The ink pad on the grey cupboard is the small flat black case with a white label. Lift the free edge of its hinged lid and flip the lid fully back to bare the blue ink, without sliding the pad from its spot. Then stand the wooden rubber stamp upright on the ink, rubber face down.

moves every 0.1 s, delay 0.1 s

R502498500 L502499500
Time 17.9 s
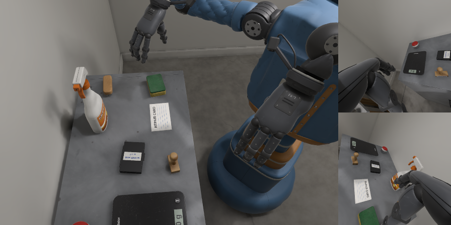C555 R487633411500600500433500426096t517487622i529606624m506607625r482607621e520634486 L548614316500600500567500574096t517513622i529394623m506393625r482393621e631585296

R504496489499499501500t500506502i499494501m500494500r501494500
R508493472498498502500t500511502i499489501m500488500r501488500
R511490459498498502500t500512501i499489501m500488500r501488500
R513489453497498502500t500512500i499488500m500488500r501489500
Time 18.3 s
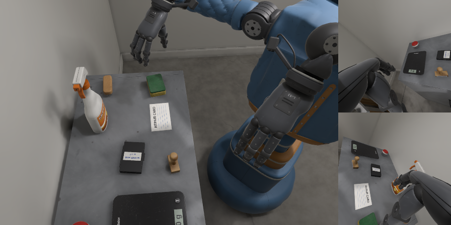C555 R489631403499600499434498425086t517495624i528597625m506599625r483598621e519628486 L548614316500600500567500574096t517513622i529394623m506393625r482393621e631585296

R513489451497498503500t500510500i499488500m500488500r501488500
R513489451496498503500t500511500i499489500m500488500r501488500
R513489451496498502500t500507500i500495500m500493500r501493500e500447472
R513489451496498502500t500511500i500496500m500498500r500496500e499455466
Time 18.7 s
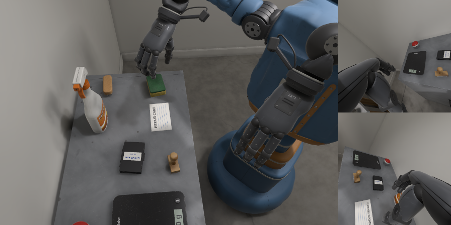C555 R493627382495600495437493423059t517508624i527584625m506584625r484584621e519601481 L548614316500600500567500574096t517513622i529394623m506393625r482393621e631585296

R513489450496497502500t500501500m500498500r500498500
R513489450496497502500t500503500i500496500m500496500r500496500
R513489451496498502500t500508499i500494499r500497500
R513488451496498502500t501523496i499487498m500493498
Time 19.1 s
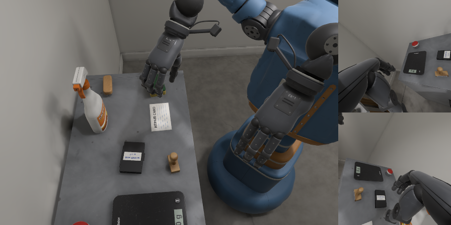C555 R497623360493599491440488421051t517513624i527580625m506581625r484580621e519583465 L548614316500600500567500574096t517513622i529394623m506393625r482393621e631585296

R513488452496497503500t500502500i500498500m500498500
R512489454496497503500t500493501i500504501m500500501
R511491458496498502500m500502501e499493462
R510492463496498502500e493504467
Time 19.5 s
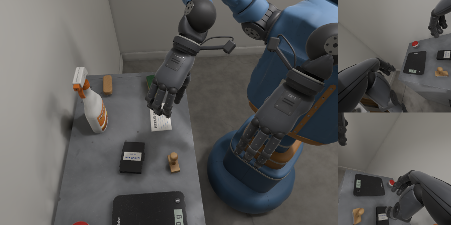C555 R502618337489598485443482420045t517516624i526578625m506579625r485579621e521572443 L548614316500600500567500574096t517513622i529394623m506393625r482393621e631585296

R507494476e493507477
R504496490
hold
hold
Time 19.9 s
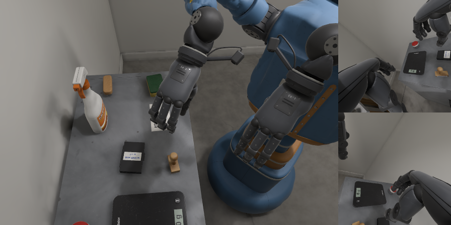C555 R503617330489598483444480419048t517514624i526579625m506579625r485579621e519573438 L548614316500600500567500574096t517513622i529394623m506393625r482393621e631585296

hold
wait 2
R502497501
hold
hold
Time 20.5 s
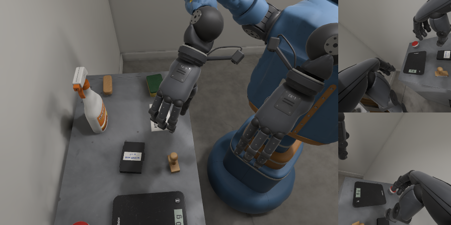C555 R503617331489598483444480419048t517514624i526579625m506579625r485579621e519573438 L548614316500600500567500574096t517513622i529394623m506393625r482393621e631585296

hold
R502500500
R501503500e501502498 L501503500e495511497
R501509500e503505497 L501509500e491524495
R501516499e503510497 L501516499e489532493
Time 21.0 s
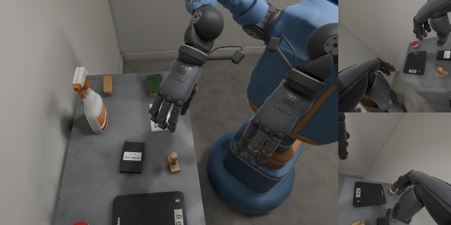C555 R503618331488598483444479419048t517514624i526579625m506579625r485579621e519573438 L548614316500600500567500574096t517513622i529394623m506393625r482393621e630587295

R501521499e501515496 L501521499e489536492
R501524500e499517497 L501525500e488539492
R502525500e499517496 L501525501e489537492
R502521500e499517496 L501522501e490532494
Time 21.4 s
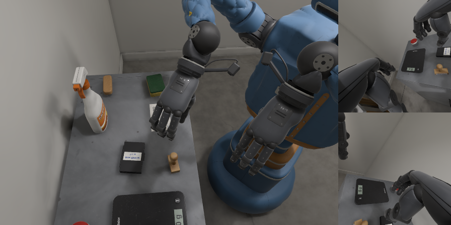C555 R503629330489598483444480419048t517514624i526579625m506579625r485579621e520581437 L547625315500600500567500574096t517513622i529394623m506393625r482393621e625606291

R502519500e498518497 L501519500e491529495
R501519501e497519497 L502519500e491529495
R501519501e497519497 L502519500501500500500e491529494
R501519500e497519496 L501520500e491529495
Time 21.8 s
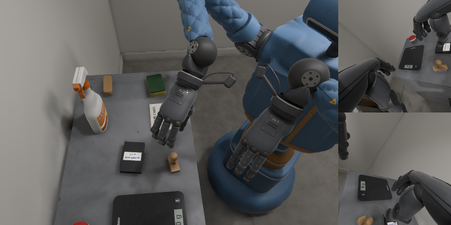C555 R503637330488598483444479419048t517514624i526579625m506579625r485579621e519587437 L547634315500600500567500574096t517513622i529394623m506393625r482393621e622615289

R502519500e497518496 L501519501e491528495
R502517501e497518497 L502517501e491526496
R502516501e498518497 L502516501e492524495
R502518501e498519496 L502519501e493523494
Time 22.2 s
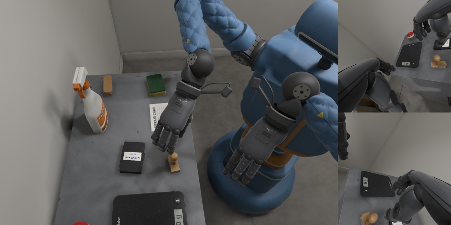C555 R503647330488598483444479419048t517514624i526579625m506579625r485579621e518596437 L547644315500600501567499574096t517513622i529394623m506393625r482393621e617630287

R502519500e497519496 L502519500e495521494
R502518501e497518497 L502518500e496517494
R502516501e498517498 L503516501e497514494
R502511502e499517498 L503512502e496512495
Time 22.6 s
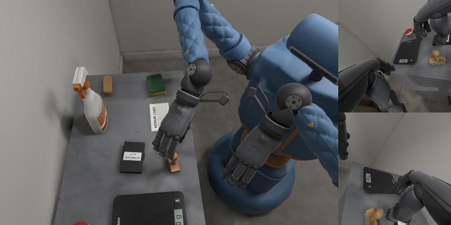C555 R503655330488598483445479419048t517514624i526579625m506579625r485579621e517602437 L547651315500600501567499574096t517513622i529394623m506393625r482393621e616636285

R503505502e501512499 L502505502499500500500e497508497
Re501503499 L502500502
R503497501
hold
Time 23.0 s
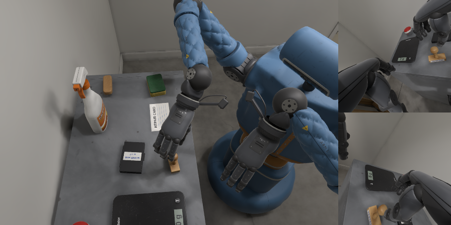C555 R503658331488598483444479419048t517514624i526579625m506579625r485579621e518607438 L548654316500600500567500574096t517513622i529394623m506393625r482393621e615638284

L501501499
hold
R500506500t500507500i500495500m500495500r500495500e494506496
R500524500t500512500i499490500m500490500r501490500e481519495 L502499501
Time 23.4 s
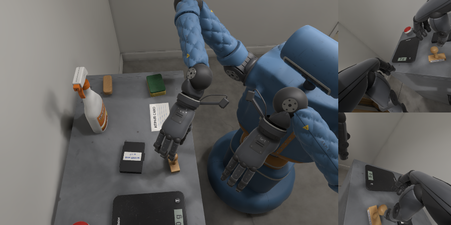C555 R503658331489598483444480419048t517514624i526579625m506579625r485579621e518607438 L548655316500600500567500574096t517513622i529394623m506393625r482393621e615638284

R500536500t500514500i499488500m500488500r501488500e475526493
R500531501t500508500i499491500e482519494
R502517501t500504498i500497499m500499499r501493500
R503506501t500508498i500495499m500498499
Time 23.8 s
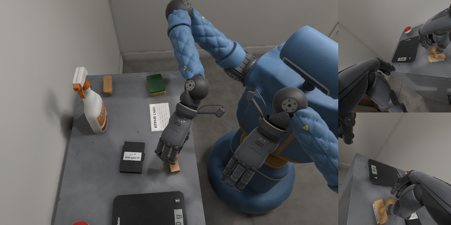C555 R503670331489598483444480419024t517527624i525568625m506567625r486568621e511615436 L547655316500600500567500574096t517513622i529394623m506393625r482393621e615638284

Rt501512497i500494498m500497499r500495500
Rt501510498
Rm500496499
Ri500495499m500495499
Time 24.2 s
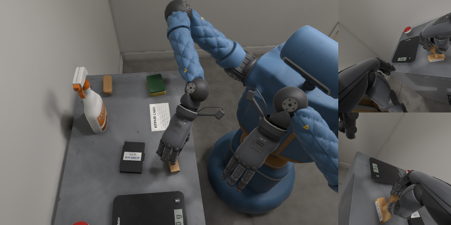C555 R503672331488598483444479419019t517530623i525565624m506568624r486562621e510615436 L548655316500600500567500574096t517513622i529394623m506393625r482393621e615638284

Rt501509498
R501495501
R500486503
R499479511500503500500
R496481526499506501500
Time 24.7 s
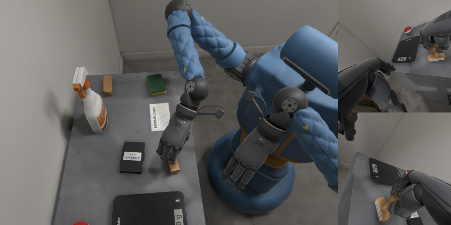C555 R503669332489598483444480420019t517530623i525565624m506567625r486562621e511614439 L548655316500600500567500574096t517513622i529394623m506393625r482393621e615638284

R494488538500508501500
R493495541500508500500
R494500537500508500500
R495505530501509500500
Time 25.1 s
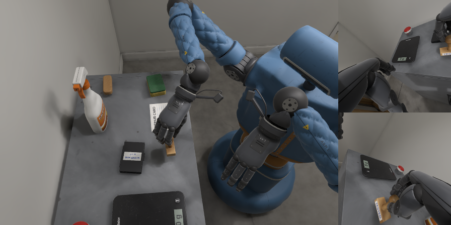C555 R500665346486598484436479426019t517530623i525565624m506567625r486561621e512618451 L548655316500600500567500574096t517513622i529394623m506393625r482393621e615638284

R496509522501508500500
R498513512501506500500
R500514505500504500500
R502510501500502500500
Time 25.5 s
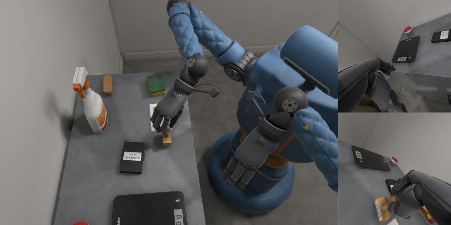C555 R498670356485598486428479434019t517530623i525565624m506567625r486561621e512623458 L548655316500600500567500574096t517513622i529394623m506393625r482393621e615638283

R502504501501501500500
hold
R501500500
hold
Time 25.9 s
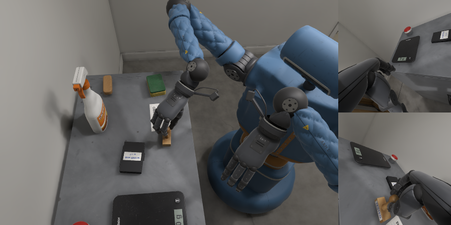C555 R498672356485598486427479435019t517530623i525565624m506567625r486561621e512623457 L548655316500600500567500574096t517513622i529394623m506393625r482393621e615638284

hold
R501500501t501505498i500497499m500497499
Rt500501500i500499500m500499500
Rt500499500i500501500m500501500r500501500
Rt500498500i500502500m500502500r500502500
Rt500498500i500502500m500502500r500503500
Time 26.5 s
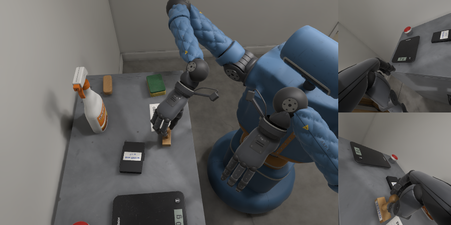C555 R498672356485598486427479435021t517529623i525566624m506568625r486562621e512623457 L548655316500600500567500574096t517513622i529394623m506393625r482393621e615638284

Rt500497500i500502500m500503500r500503500
R502499500t500492500i501507500m500507500r499510500
Rt500487500i501512500m500512500r499516500
Rt500483500i502517500m500515500r499515500
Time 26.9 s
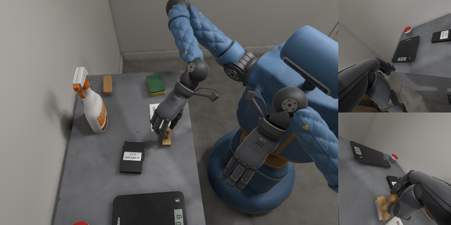C555 R498673356485598487427480435032t517524623i526571624m506574625r485569621e512623457 L548655316500600500567500574096t517513622i529394623m506393625r482393621e615638284

Rt500481500i502518500m500517499r498517500
Rt500481500i502518500m500518499r498517500
Rt500483501i502518500m500518500r498520500
Rt500485499m500513500r499513499
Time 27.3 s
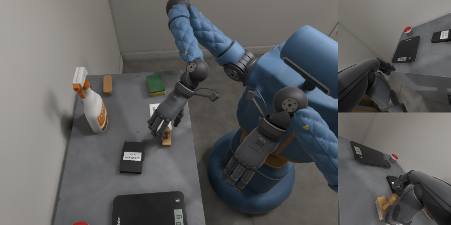C555 R498673356485598487427480435076t517502624i528593625m506595624r483591622e512623457 L548655316500600500567500574096t517513622i529394623m506393625r482393621e615638284

Rm500506500r499510499
Ri500501500m500502500
hold
hold
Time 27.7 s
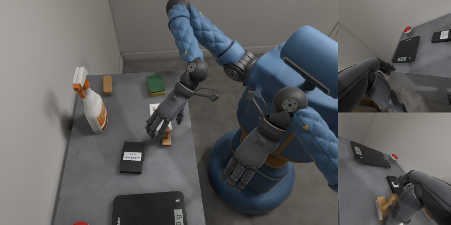C555 R498673356485598487427480435096t517490623i529603625m506604625r482604621e512623457 L548655316500600500567500574096t517513622i529394623m506393625r482393621e615638284

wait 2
R501497500
R501496501 L495499500500501503500
R502494501 L480499499500504510500e505495498
R503489502 L465500499500506515500e508490498
R505477503 L455500499501506517500e504491501
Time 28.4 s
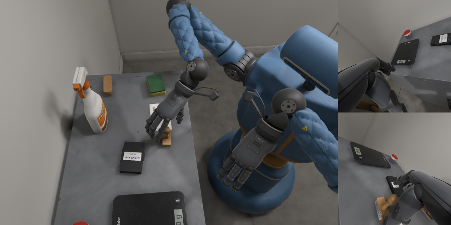C555 R498671356485598487427480435096t517490623i529603625m506604625r482604621e512623458 L541655316491600500569506572096t517513622i529394623m506393625r482393621e616636283

R501469502499503499500 L450501498501506517500e495500504
R489467495499510497500 L448501498501506517500e488511505
R476471488499516495500 L447502498502506518500e485520504
R466481484500519495500 L448501498503506518500e483521506
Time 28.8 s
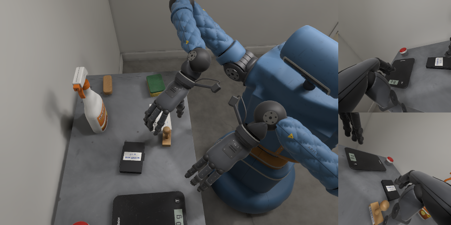C555 R495659355486598487420481443096t517490623i529603625m506604625r482604621e516615454 L518656316468595504573522565096t517513622i529394623m506393625r482393621e612639286

R460492483500520495500 L448502498503506518500
R458502483500519495500 L447502498503507518500e482521510
R462512485499519496500e489501463 L447504500503507518500e483512514
R469523488500519496500e484510465 L449508503503506518500e481511518
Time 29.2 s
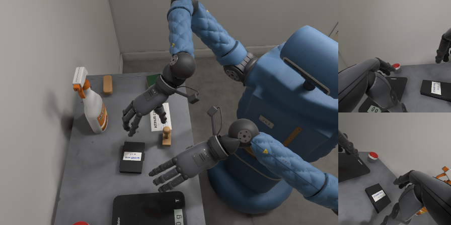C555 R477657348492599490406489468096t517490623i529603625m506604625r482604621e514612439 L494657316446583513571537560096t517513622i529394623m506393625r482393621e605646290

R478531492500520496500e481516468 L455515507504506518500e479522517
R488533495500520496500e482519472 L467524512505506517500
R496531498500517497500e485519477 L481529516505506517500e490539505
R501527500501512498500e490514482 L493529518505506517500e496544499
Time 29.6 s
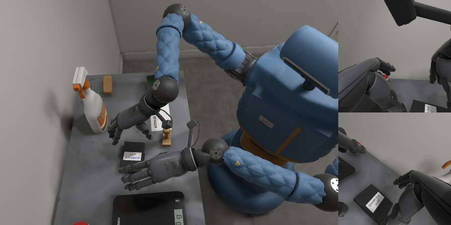C555 R469671345496600492400496498096t517490623i529603625m506604625r482604621e507619428 L475665320430567524566550556096t517513622i529394623m506393625r482393621e599657295

R502520500501508499500 L500522515505505514500e500544498
R502509500 L502511507503503508500e500527500
hold
R502498501 L502498500
